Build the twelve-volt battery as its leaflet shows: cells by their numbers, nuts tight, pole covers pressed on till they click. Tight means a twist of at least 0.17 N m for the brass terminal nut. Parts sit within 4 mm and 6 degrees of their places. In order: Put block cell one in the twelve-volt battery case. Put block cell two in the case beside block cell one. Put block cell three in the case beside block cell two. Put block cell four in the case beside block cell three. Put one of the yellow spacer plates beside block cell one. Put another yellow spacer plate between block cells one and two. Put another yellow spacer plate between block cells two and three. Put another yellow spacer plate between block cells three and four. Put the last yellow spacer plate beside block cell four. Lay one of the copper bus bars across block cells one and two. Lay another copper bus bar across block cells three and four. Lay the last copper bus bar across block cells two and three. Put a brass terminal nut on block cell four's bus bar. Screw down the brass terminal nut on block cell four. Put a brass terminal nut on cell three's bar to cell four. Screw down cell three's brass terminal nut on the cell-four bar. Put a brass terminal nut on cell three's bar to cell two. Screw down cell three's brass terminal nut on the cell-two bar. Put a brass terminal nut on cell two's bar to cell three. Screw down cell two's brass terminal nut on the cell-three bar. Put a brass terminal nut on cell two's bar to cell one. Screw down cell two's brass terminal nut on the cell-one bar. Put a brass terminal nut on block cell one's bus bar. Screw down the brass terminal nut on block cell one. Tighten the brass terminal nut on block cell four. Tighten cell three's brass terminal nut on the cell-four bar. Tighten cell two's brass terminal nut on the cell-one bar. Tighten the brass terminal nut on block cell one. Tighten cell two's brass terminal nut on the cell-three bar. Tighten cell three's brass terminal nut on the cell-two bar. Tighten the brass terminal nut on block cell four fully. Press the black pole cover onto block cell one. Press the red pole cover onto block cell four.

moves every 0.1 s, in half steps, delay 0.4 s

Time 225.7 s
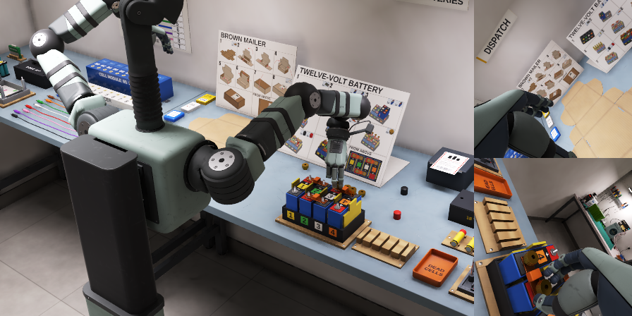C529 R556736630500600499473499404023t513522604i520557606m505558605r492534556e528663608 L429668714500600499438499422081t513510603i518411604m503411605r489410602e360640667

R501500494502602500500t503524490i498488495m500489495
R499498494500610500500t504525490i498487495m500489495r500500497
R497498494500614500500t505523491m500488495
R498498496500614500500t505521492m500489496r500500498
R498498496500612500500t505519493i497491497m499490496r500500498
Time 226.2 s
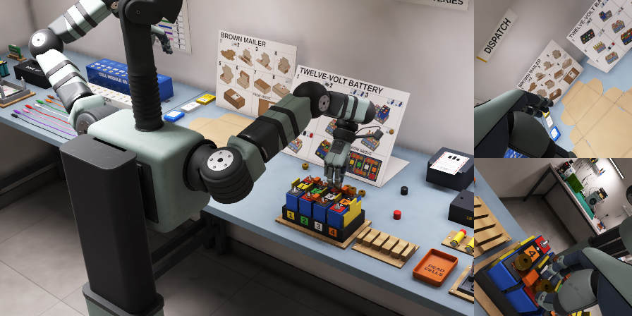C529 R555737630499600499429499430014t511526604i520552606m505554605r492534555e537659598 L429668714500600499438499422081t513510603i518411604m503411605r489410602e359640667

R498498496502612500500t505517494m499491497r500500498
R498498496502614500500t506515495i497493498m499492497r500500498e503448425
R500498498500612500500t505513496m500493497r500500498
R500498498500612500500t504512497r500500498
R500498498502612500500t503511497i499492498m500494498r500501498
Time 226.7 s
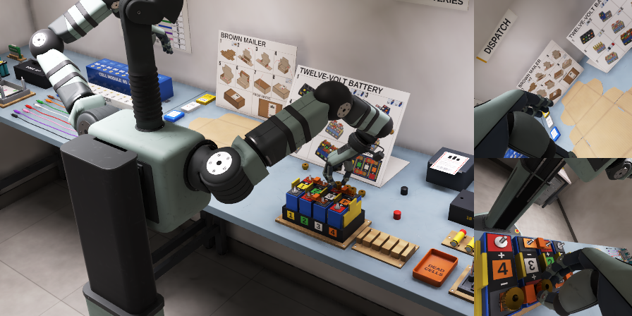C529 R555737630499600499404499527013t511527604i521551605m505554605r492534551e544648579 L429668714500600499438499422081t513510603i518411604m503411605r489410602e359640667

R500498498502612500500
R500498498500612500500t502510497i499493498m500495498r500501499
R500500500500608500500t502509497r500501499e463462530
R500500500500602500500t502507498i498494498m501496498
R500498498500596498500
